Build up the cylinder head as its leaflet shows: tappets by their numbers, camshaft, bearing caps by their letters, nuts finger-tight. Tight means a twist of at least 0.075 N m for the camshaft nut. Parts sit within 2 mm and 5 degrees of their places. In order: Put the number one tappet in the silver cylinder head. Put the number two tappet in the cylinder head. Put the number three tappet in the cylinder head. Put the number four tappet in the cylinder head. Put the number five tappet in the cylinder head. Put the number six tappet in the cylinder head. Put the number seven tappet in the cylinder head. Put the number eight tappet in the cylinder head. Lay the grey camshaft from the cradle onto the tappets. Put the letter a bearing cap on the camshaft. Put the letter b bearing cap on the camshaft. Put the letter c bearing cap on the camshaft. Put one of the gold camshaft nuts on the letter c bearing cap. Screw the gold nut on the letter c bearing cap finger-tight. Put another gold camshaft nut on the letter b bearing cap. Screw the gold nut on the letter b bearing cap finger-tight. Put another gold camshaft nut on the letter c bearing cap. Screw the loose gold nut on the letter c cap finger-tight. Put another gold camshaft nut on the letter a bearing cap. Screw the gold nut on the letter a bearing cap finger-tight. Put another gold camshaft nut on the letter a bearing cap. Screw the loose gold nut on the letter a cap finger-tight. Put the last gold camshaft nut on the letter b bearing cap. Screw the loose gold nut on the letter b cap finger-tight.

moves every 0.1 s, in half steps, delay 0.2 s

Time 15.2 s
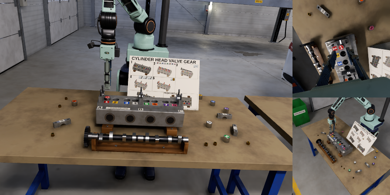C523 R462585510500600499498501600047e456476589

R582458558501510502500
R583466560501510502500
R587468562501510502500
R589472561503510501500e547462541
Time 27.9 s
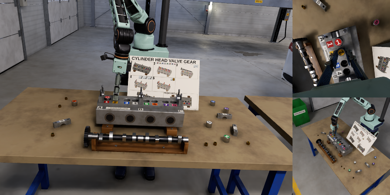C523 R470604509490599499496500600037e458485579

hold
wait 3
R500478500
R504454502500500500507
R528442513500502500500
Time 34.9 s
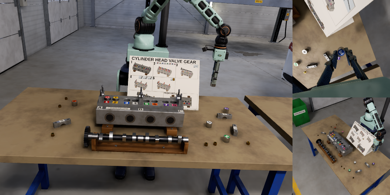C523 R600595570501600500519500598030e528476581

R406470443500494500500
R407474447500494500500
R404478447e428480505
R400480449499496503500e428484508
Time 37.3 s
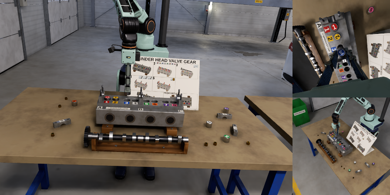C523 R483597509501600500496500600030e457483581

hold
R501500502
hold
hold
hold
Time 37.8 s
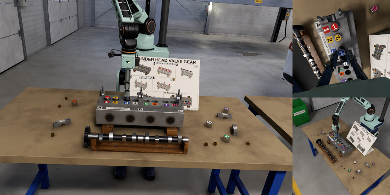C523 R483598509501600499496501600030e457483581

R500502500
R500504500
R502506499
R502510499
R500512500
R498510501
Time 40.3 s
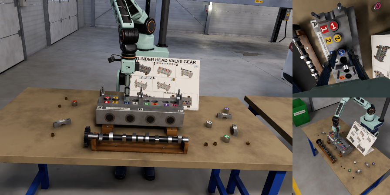C523 R483604509501600499496501600041e457485579

R558428500
R582436500
R595452501
R603464503
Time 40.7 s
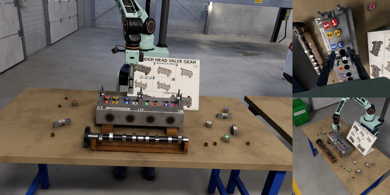C523 R491590509501600499496501600048e463478582

R606472503
R606482503
R609490501e549506472
R608500502e549514469
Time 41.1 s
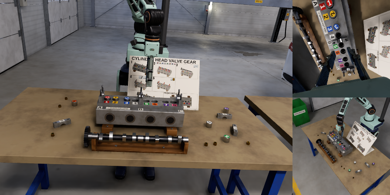C523 R514582510500600499496501600048e474476579

R606510503e554518469
R606520503
R606528503
R602538504
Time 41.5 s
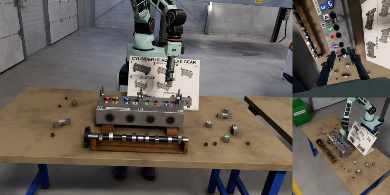C523 R540583511500600499496501600048e486479572

R596546503
R592556501
R588562501
R583568502e559558470
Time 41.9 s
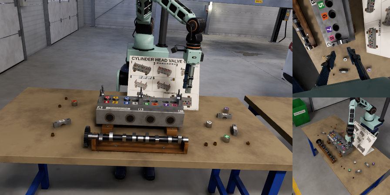C523 R559592512500600500496500600048e501488565

R580574501
R574580499500500500500
R569582499
R558582500
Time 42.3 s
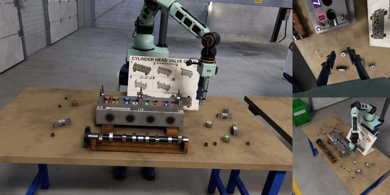C523 R577607512500600500496500600048e515502559

R543576500
R526560499
R511538498
R502516499
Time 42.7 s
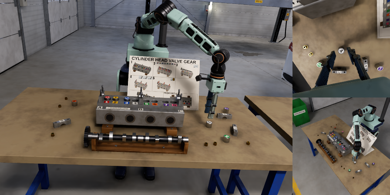C523 R588624512500600501496499600048e526515557

hold
hold
hold
hold
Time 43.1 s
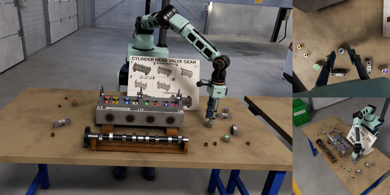C523 R589627512500600500496500600048e526516557

R502510499
R503520498500500500489
R503524498
R502516499
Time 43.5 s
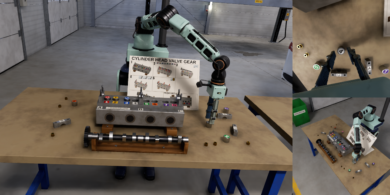C523 R589630512500600500496500600047e527518557

R499508498
hold
hold
R500500500500500500463
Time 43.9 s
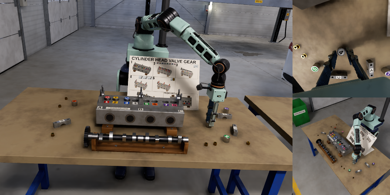C523 R589632512500600500496500600037e527519557

hold
hold
hold
hold
hold
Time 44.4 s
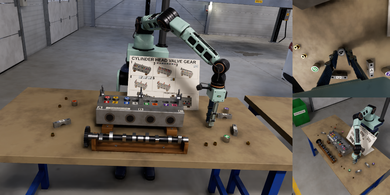C523 R589632512500600500496500600030e527519557

hold
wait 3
R500476500
R497450499
R483420500e470446506
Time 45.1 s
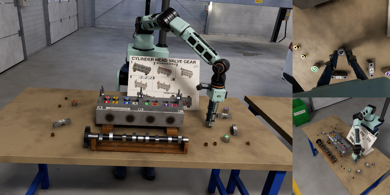C523 R590630512500600500496500600029e527518557

R466408503e454434507
R451400502
R443406505
R438410501
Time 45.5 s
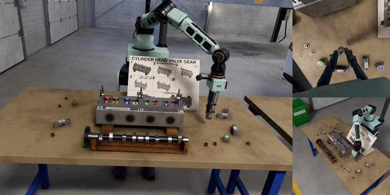C523 R585614512501600499496501600029e518504559

R433414501
R425420500
R422422499
R416428496e435454529
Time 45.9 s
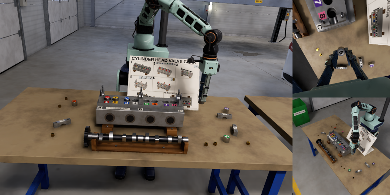C523 R571595512501600499496501600029e506489564

R411436497e435460529
R406444496
R401450497
R397460494
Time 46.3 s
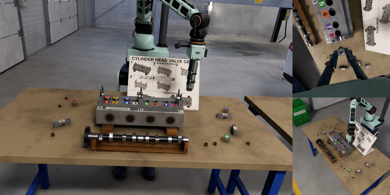C523 R552580512501600499496501600029e492479571

R393470495
R394480497
R391486496e444488531
R392496498e446496527
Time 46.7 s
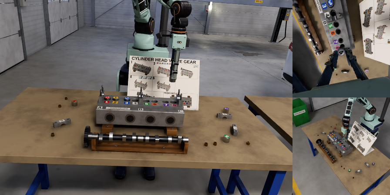C523 R530572510500600500496500600029e480473579

R391506496e449498525
R395520498e453504520
R405536499
R430558499
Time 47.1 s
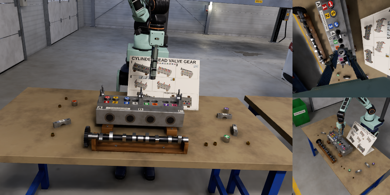C523 R506572510500600500496500600029e468473584

R458576499
R480588499
R496586501
R501566502
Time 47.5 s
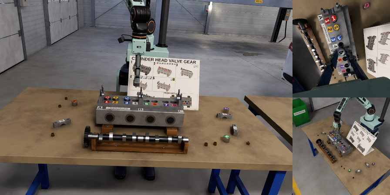C523 R493586509500600500496500600029e463479582

R501542502
R500518500
hold
hold
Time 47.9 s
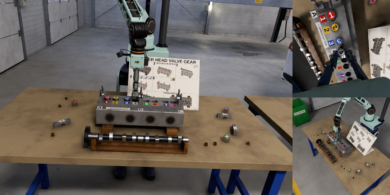C523 R493599509500600500496500600029e462483578

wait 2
R503500501
R506504501
R506508501
R503510501
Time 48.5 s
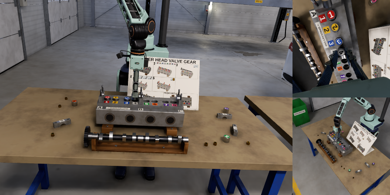C523 R493599509500600500496500600029e463483578

R500510500
R500510500
R500510500
R500512500
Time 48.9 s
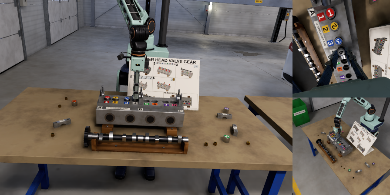C523 R493601510500600500496500600029e463484577

R500512500
R500510500
R499510498
R499508498
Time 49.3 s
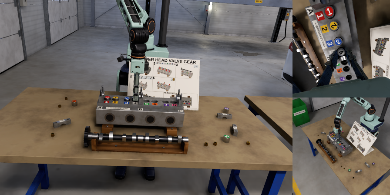C523 R493604509500600500496500600029e463485576

R500504500
hold
hold
R500502500500500500512
R500500500
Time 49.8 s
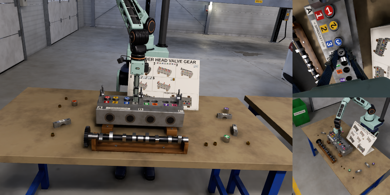C523 R493605509500600500496500600029e463485575

R500498500e494502502
hold
hold
hold
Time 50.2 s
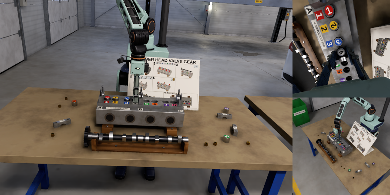C523 R493604509500600500496500600042e462486576

hold
hold
R500476500
R499450498
R499424498
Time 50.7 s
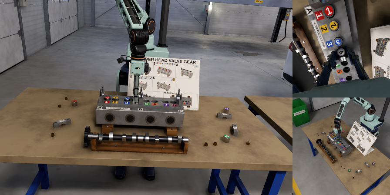C523 R493603509500600500496500600042e462485576

R503412498500502500507
R526416492501508497500
R552434484501516494500
R577456475501522494500
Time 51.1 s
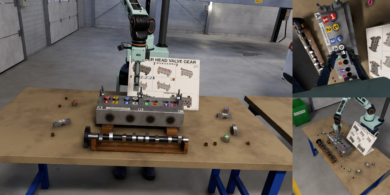C523 R495585509501600499499501600049e464477582

R594474468501526494500e540510470
R603494467498526494500
R603508467498526494500
R604518468497526492500
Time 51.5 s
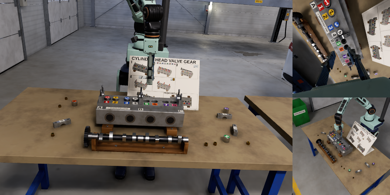C523 R514579503505600499517500599049e473478577

R605524470497526492500
R599530472497524492500
R598534470496524493500
R599540472496526493500
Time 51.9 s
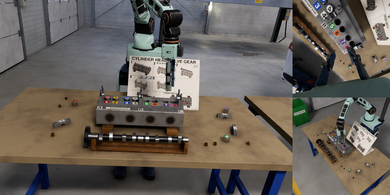C523 R537584496510599497535499594049e486484568

R599542472496526493500e556540469
R596544474496526493500
R596548474494526494500
R594550475494524494500
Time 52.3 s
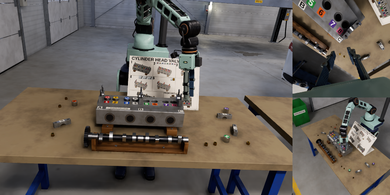C523 R558593491513599493553499585049e499493562

R594552475493524493500
R588556477493526493500
R589560479494526494500
R589564479494526494500
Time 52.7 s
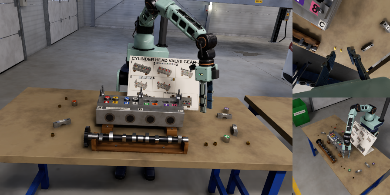C523 R578604486516598487568499573049e515504558

R581566481492524496500
R569568485492522496500
R557568488492522496500
R533556492493514497500
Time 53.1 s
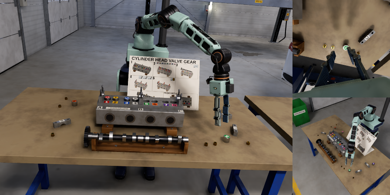C523 R596618482516597480580499560049e532520558

R512538497496508498500
R501516497
R498504497
hold
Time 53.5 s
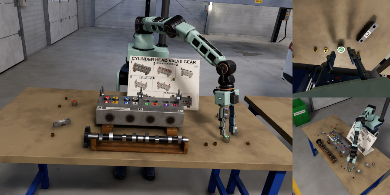C523 R601627481515596477585499553049e537527559

hold
R500500500
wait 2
R501510502
R503520501500500500489
R503522501
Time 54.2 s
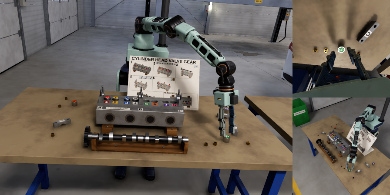C523 R601627481515596477585499553049e537528559

R501516502
R500508500
hold
hold
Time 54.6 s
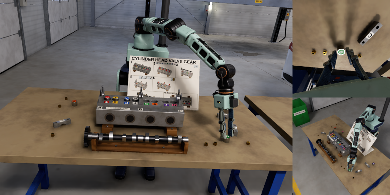C523 R601631481515596477585499553038e538531559

R501500502500500500463
hold
R500500500
hold
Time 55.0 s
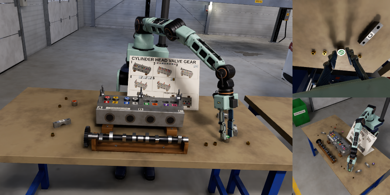C523 R601631481515596477585499553033e538531560

hold
hold
hold
hold
